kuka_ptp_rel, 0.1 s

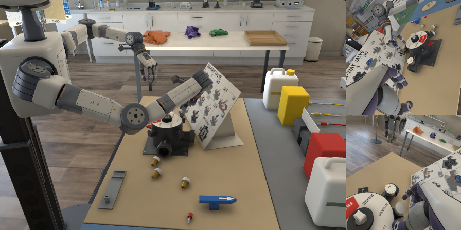R joints 61 10 -42 56 80 -90 -41, 604 -16 959, -30 5 -95, 17 98 0, 35, tips 15 12 124, 15 81 126, 6 44 74, -10 41 64, -22 39 58. L joints 100 73 -104 117 100 -49 -15, 480 243 1024, 0 0 -100, -57 82 0, 35, tips 15 -22 124, 23 -71 125, 7 -72 125, -10 -40 66, -21 -40 59. Torso joints 727. Base. Camera 358 -1137 1552, 16 87 -47, 98 -19 -2

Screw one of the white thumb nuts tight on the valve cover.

R: PTP_REL {A1 -1.02, A2 1.34, A3 -0.36, A4 4.04, A5 -1.64, A6 1.41, A7 0.65}
R: GRIP(35.3)
L: PTP_REL {A1 -0.02, A2 0.00, A3 0.00, A4 -0.05, A5 0.05, A6 0.01, A7 -0.08}
